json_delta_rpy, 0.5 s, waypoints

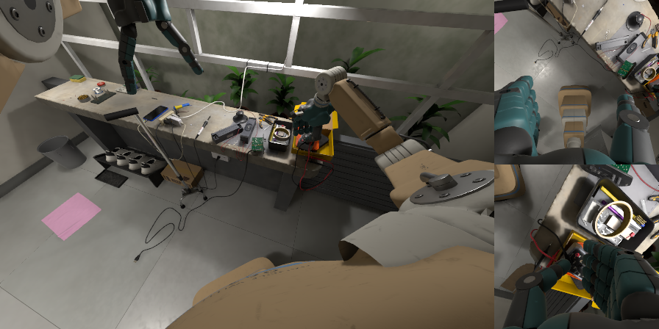R 528 -544 124, 14 -8 -99, 97 -18 15, 23, tips 0 -26 180, 43 23 184, 14 23 184, -14 23 184, -43 23 184. L 660 -33 435, 1 0 -100, 0 -100 0, 156, tips 0 97 180, 43 -93 183, 14 -93 183, -14 -93 183, -43 -93 183. Camera 101 -38 635, 57 -26 -78, -42 -91 0

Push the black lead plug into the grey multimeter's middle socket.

{"right": {"position": {"x": 3.0, "y": 4.3, "z": 0.3}, "rotation": {"roll": -0.7, "pitch": 0.9, "yaw": 13.1}, "thumb": {"thumb_x": 0.0, "thumb_y": 0.2, "thumb_z": 0.1}, "index": {"index_x": 0.0, "index_y": 0.1, "index_z": -0.1}, "middle": {"middle_x": 0.0, "middle_y": 0.1, "middle_z": -0.1}, "ring": {"ring_x": 0.0, "ring_y": 0.1, "ring_z": -0.1}, "little": {"little_x": 0.0, "little_y": 0.1, "little_z": -0.1}}, "left": {"position": {"x": 0.3, "y": 0.0, "z": 0.1}, "rotation": {"roll": 0.1, "pitch": 0.3, "yaw": -0.1}}}
